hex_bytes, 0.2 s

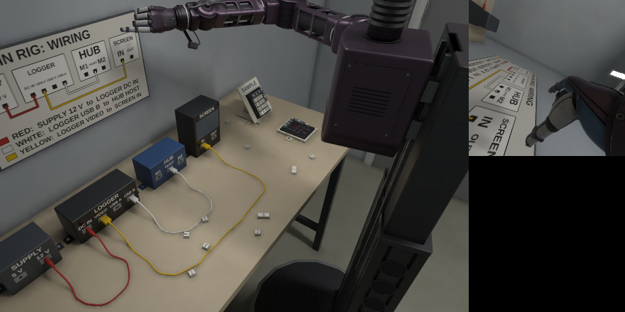R -271 284 898, -97 16 16, -20 -26 -95, 61, tips 13 -11 103, 13 89 104, 5 36 63, -8 33 56, -18 33 50. Base. Camera 730, 0 63 78, 100 0 0

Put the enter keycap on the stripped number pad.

8996BD7EF92A922C5F3EF800800800800800800800800800800800800800800800800800800
